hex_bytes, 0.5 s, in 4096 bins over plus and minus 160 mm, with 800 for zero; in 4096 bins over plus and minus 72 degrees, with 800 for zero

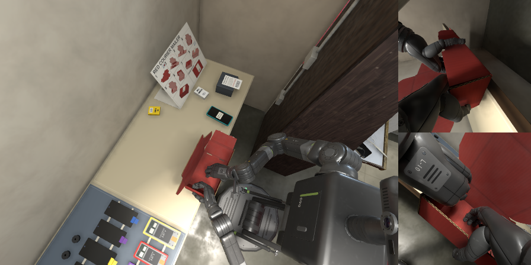R 111 995 156, -2 100 -4, -95 -1 31, 68, tips 15 5 125, 21 89 125, 4 87 126, -13 89 122, -28 91 109. L 5 967 86, -79 56 27, -35 -6 -93, 14, tips 13 -33 123, 20 -64 125, 4 -61 124, -13 -58 121, -28 -60 109. Base. Camera 1873, 2 92 39, 100 -2 0

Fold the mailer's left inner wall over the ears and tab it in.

80080080080080080046780080080080080080080080E7FF8008008008008008007C68087C5800800800FFA8077CC7D98008207ED80A81C7F6800800800800800800800800800
